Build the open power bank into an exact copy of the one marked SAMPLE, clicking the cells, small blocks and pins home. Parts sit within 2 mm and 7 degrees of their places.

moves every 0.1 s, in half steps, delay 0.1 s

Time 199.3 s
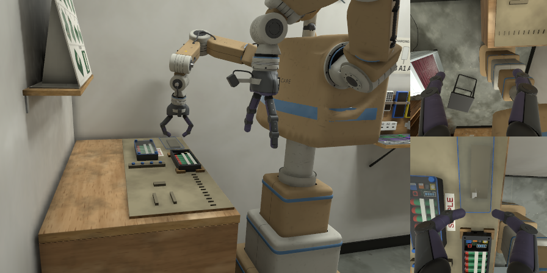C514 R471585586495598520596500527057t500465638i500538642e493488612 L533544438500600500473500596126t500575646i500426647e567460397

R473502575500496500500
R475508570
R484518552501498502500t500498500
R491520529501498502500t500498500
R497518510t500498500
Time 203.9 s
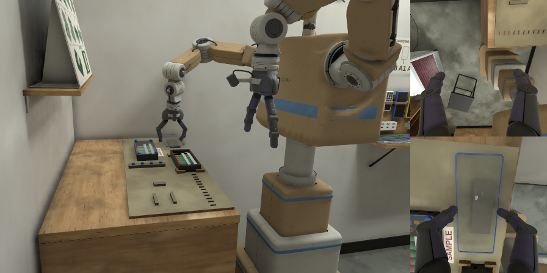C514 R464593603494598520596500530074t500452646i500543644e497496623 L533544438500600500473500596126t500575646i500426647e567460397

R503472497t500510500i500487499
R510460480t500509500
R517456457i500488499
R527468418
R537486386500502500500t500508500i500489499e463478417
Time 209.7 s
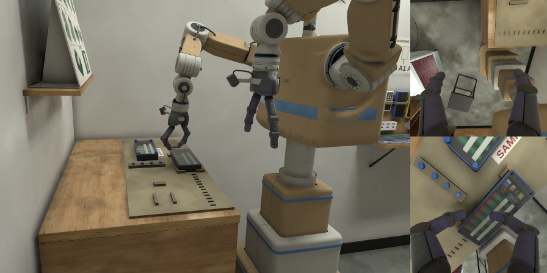C514 R473585537489599508554499584037t500471630i500525631e489485575 L533544438500600500473500596126t500575646i500426647e567460397

R464502483498430501500t500503500i500495500
R465506483497432503500t500506500i500496500
R471512487499436504500t500506500e495516503
R478516489499444504500t500505500e494520505
R485516493499454504500t500504500i500499500e494522505
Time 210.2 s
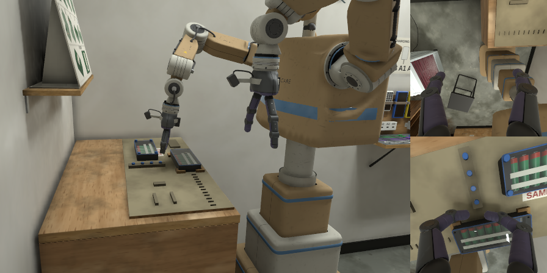C514 R464587532485599499495500600023t500477630i500517631e488486575 L533544438500600500473500596126t500575646i500426647e567460397

R494516498499468504500t500504500e494524506
R500512500499482504500t500504500e495518509
R501510502499490502500t500500499i500497499e496518505
R501510502t500502500i500500499e498514501
R501506502t500501500i500501500
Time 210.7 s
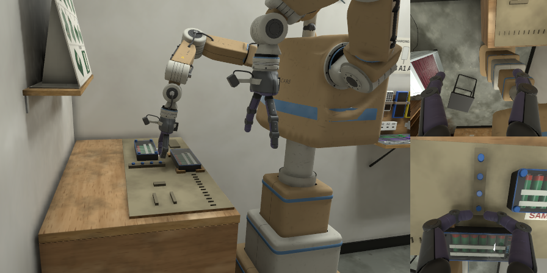C514 R462592531484599495473500596017t500481630i500515631e487490577 L533544438500600500473500596126t500575646i500426647e567461397

R502502501i500501500
hold
hold
hold
R501504502
R499512502499500502500
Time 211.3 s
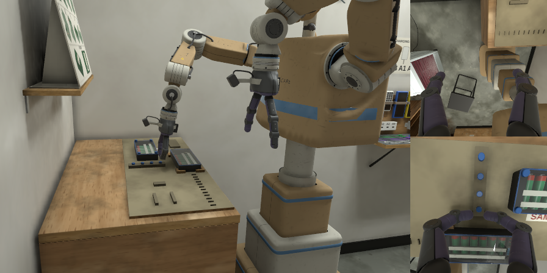C514 R462593531484599495473500596017t500483630i500516630e487491577 L533544438500600500473500596126t500575646i500426647e567460397

R499516502
R501514502
R503512503
R502506501t500505500i500495500
R502502501
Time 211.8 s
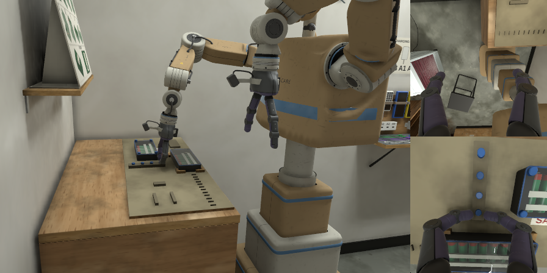C514 R462597531483598495473500596017t500483630i500516630e487494576 L533544438500600500473500596126t500575646i500426647e567460397

hold
Rt500503500i500495500
Rt500503500i500495500
Rt500500499i500499499
Rt500502498i500495497
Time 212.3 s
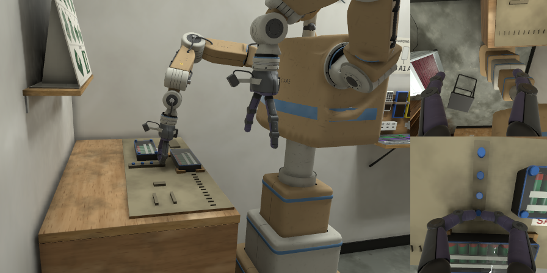C514 R462597531483598495473500596007t500488631i500511631e487495576 L533544438500600500473500596126t500575646i500426647e567460397

hold
R501496502t500503498i500494497
R501486502t500504498
R503472505i500493497
R505452516t500505497i500492496
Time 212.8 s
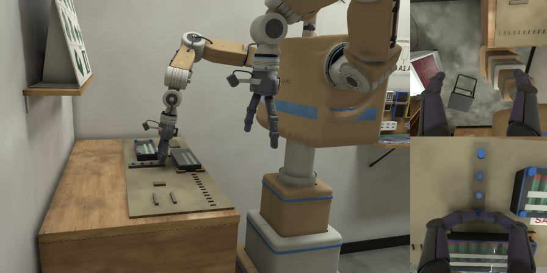C514 R462596531483598495473500596006t500488630i500511630e487494576 L533544438500600500473500596126t500575646i500426647e567460397

R512440535i500491495
R521448573
R530468607t500507496i500490494e510484610
R529484611e514502611
R526496598t500508496i500488493e518516600
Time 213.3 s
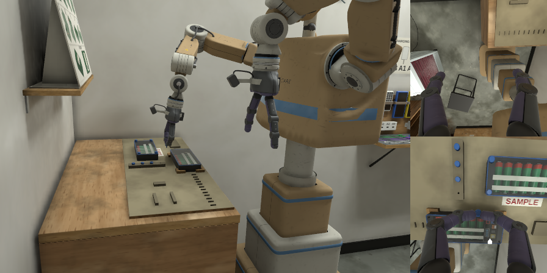C514 R466584549482598495473500596006t500488630i500510630e489485593 L533544438500600500473500596126t500575646i500426647e567460397

R519506568e514522569
R514510544e510520543
R508512521
R504512507
R502510501
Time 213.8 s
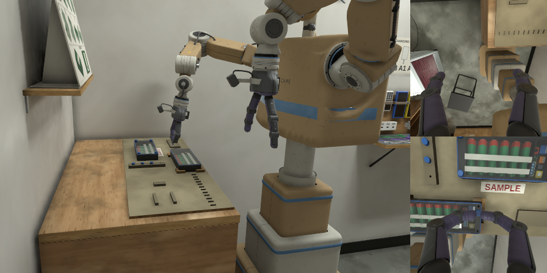C514 R470587562483598495473500596006t500488630i500511631e492490611 L533544438500600500473500596126t500575646i500426647e567461397

R502506501
hold
hold
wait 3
R502496499
hold
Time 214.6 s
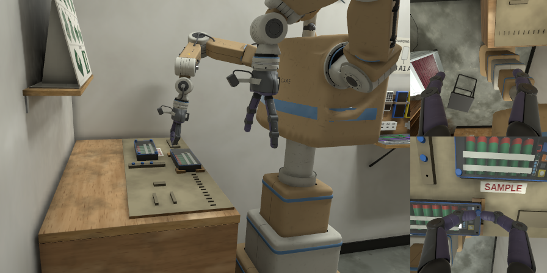C514 R470588562483598495473500596006t500488630i500511631e492491610 L533544438500600500473500596126t500575646i500426647e567460397

hold
hold
R498504499
R496510499
R498512499
R502510501
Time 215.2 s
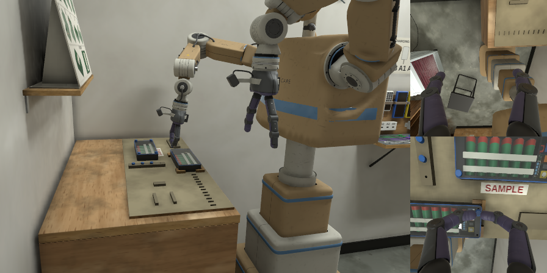C514 R469590562483598495473500596006t500488630i500511631e491492610 L533544438500600500473500596126t500575646i500426647e567460397

R504508501
R502506501
R502504501
hold
hold
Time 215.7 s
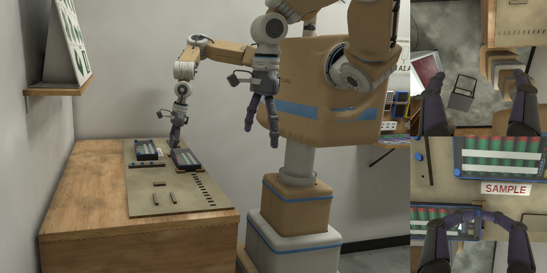C514 R469592562483598495473500596006t500488630i500511631e491493609 L533544438500600500473500596126t500575646i500426647e567460397

R502506501t500512492i500481487
R502512501t500516489i500476482
R502518501
R503520503
Rt500517488i500477486
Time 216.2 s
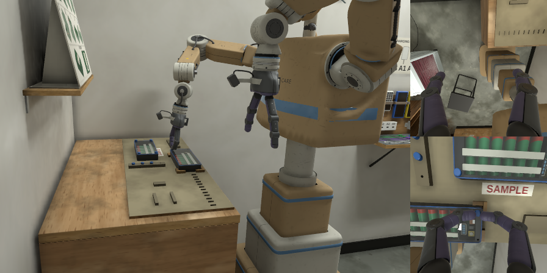C514 R469593561483598495473500596006t500487630i500510628e491494609 L533544438500600500473500596126t500575646i500426647e567460397

hold
hold
R503514505t500509495i500488495
Rt500501500i500499500
Rt500498500i500501501
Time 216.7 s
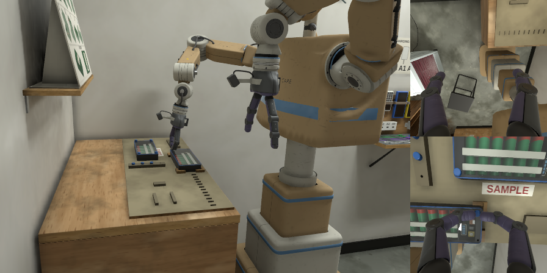C514 R469593561483598495473500596006t500487630i500509627e491494609 L533544438500600500473500596126t500575646i500426647e567461397

Rt500497500i500503501
Rt500497501
hold
R503494503t500497503
R501478502
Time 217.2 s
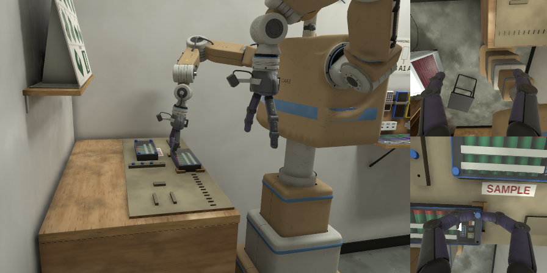C514 R469594562483598495473500596011t500485628i500512627e491495609 L533544438500600500473500596126t500575646i500426647e567461397

R502470501
R502476501i500501501
R502486499t500501499i500502502
Ri500503502
Ri500503502
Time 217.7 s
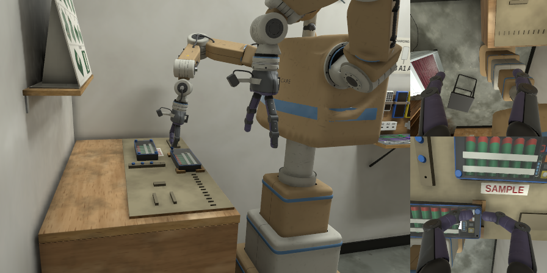C514 R469590562483598495473500596014t500483630i500513629e491492610 L533544438500600500473500596126t500575646i500426647e567460397

Rt500506500i500497502
hold
hold
Rt500504500i500495500
Rt500503500i500495500
Rt500503500i500495500
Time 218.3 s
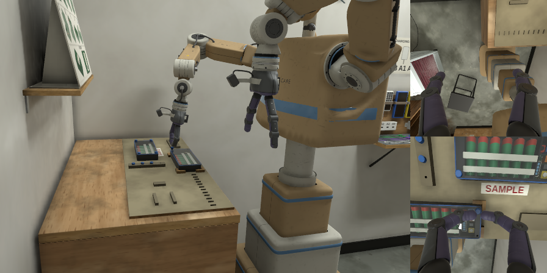C514 R469590562483598495473500596006t500489630i500511631e491492610 L533544438500600500473500596126t500575646i500426647e567460397

Rt500504500i500495500
Rt500504500
R502498501t500501499i500497498
R502504501t500502498i500495497
R502510501
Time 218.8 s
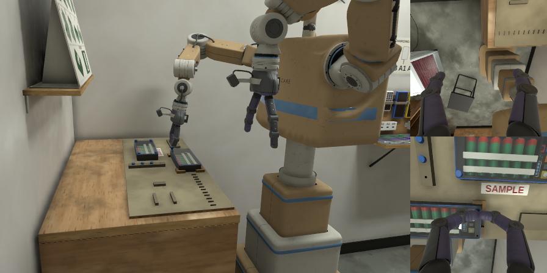C514 R469590562483598495473500596000t500493631i500506632e491492610 L533544438500600500473500596126t500575646i500426647e567460397

R502512501
R502514501
R502518501t500506497i500490495
R502522501t500510495i500484491
Rt500512493i500481488
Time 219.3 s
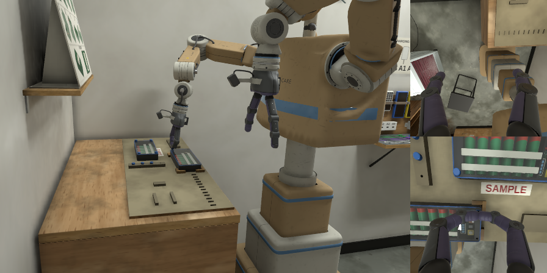C514 R469593562483598495473500596000t500493628i500505629e491494609 L533544438500600500473500596126t500575646i500426647e567460397

Rt500511494
hold
Ri500481490
hold
R502502501
R501492496t500510495
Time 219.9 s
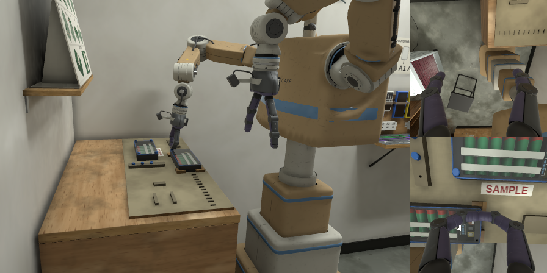C514 R469593562483598495473500596000t500495627i500505628e491495609 L533544438500600500473500596126t500575646i500426647e567461397

R494480479t500505497i500488494
R486470458t500496500i500502499
R474474429t500490502i500511501
R462486407t500490502i500512501
R458496397t500493501e484500388
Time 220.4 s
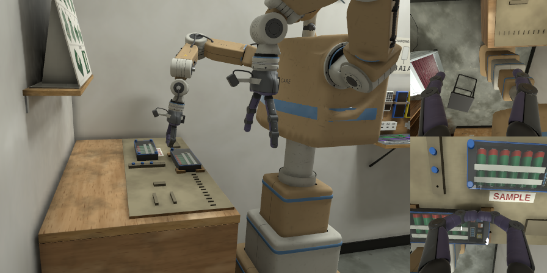C514 R465589553483598495473500596000t500490629i500506629e489492601 L533544438500600500473500596126t500575646i500426647e567460397

R462498405e492502395
R469498424e498512418
R478504443i500501500
R488510469
R494512486
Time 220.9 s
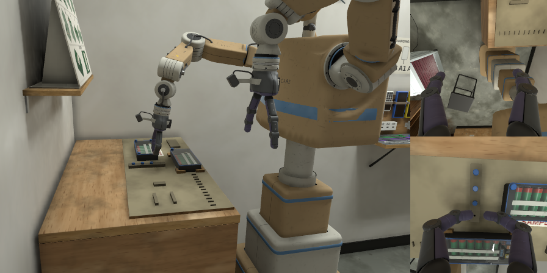C514 R455589530484599496473500596016t500483630i500516631e487494577 L533544438500600500473500596126t500575646i500426647e567460397

R499512498
R501510502
hold
R501500502500500500500
hold
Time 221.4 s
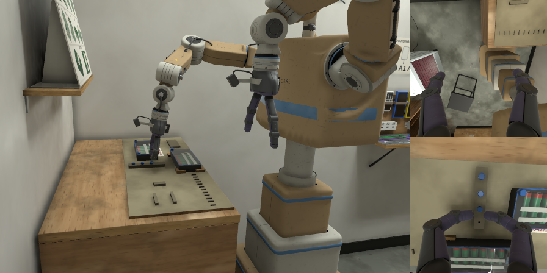C514 R454593528483598495473500596017t500483630i500516631e487497575 L533544438500600500473500596126t500575646i500426647e567460397

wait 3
R503496503
hold
R503498503
hold
R501498502
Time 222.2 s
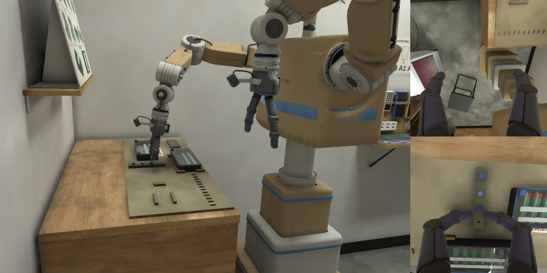C514 R455593529483598495473500596017t500483630i500516631e487497575 L533544438500600500473500596126t500575646i500426647e567461397

hold
R501500502
R499508504
R499514504
R499516502
R501514502
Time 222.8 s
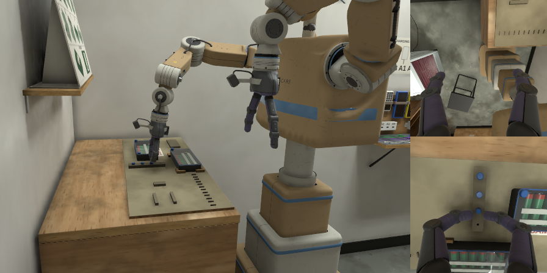C514 R454595529483599495473500596017t500483630i500516631e486498574 L533544438500600500473500596126t500575646i500426647e567461397

R502508501
R502504501t500505500i500495500
hold
Rt500505500i500495500
Rt500504500i500495500
